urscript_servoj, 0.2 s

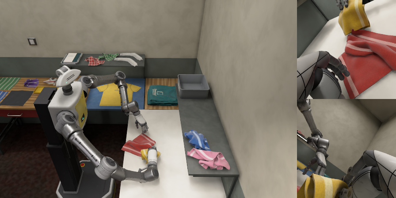R joints 57 51 -98 68 25 69 41, 638 -155 141, 4 82 -57, 2 57 82, 2, tips 16 36 135, 26 54 136, 2 54 137, -11 50 130. L joints 51 58 -83 122 33 -46 49, 544 138 63, -4 3 -100, -72 69 5, 61, tips 12 -13 134, 25 -90 136, 7 -90 135, -11 -90 131. Torso joints 760. Base. Camera 629 -1286 1485, -1 80 -61, 100 1 0
servoj([0.9994, 0.8955, -1.7073, 1.1807, 0.4370, 1.2008, 0.7088]) # right
rq_move(251) # right
set_thumb([0.016, 0.036, 0.135]) # right
set_index([0.026, 0.054, 0.136]) # right
set_middle([0.002, 0.054, 0.137]) # right
set_ring([-0.011, 0.050, 0.130]) # right
servoj([0.8977, 1.0191, -1.4446, 2.1215, 0.5703, -0.8037, 0.8507]) # left
rq_move(105) # left
set_thumb([0.012, -0.013, 0.134]) # left
set_index([0.025, -0.090, 0.136]) # left
set_middle([0.007, -0.090, 0.135]) # left
set_ring([-0.011, -0.090, 0.131]) # left
set_torso([0.760])
set_base([0.000, 0.000, 0.0000])

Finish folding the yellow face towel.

servoj([0.9900, 0.9017, -1.7151, 1.1524, 0.4284, 1.2312, 0.7119]) # right
rq_move(255) # right
set_thumb([0.021, 0.071, 0.119]) # right
set_index([0.019, 0.034, 0.126]) # right
set_middle([0.005, 0.041, 0.129]) # right
set_ring([-0.011, 0.051, 0.131]) # right
rq_move(104) # left
set_thumb([0.012, -0.012, 0.134]) # left
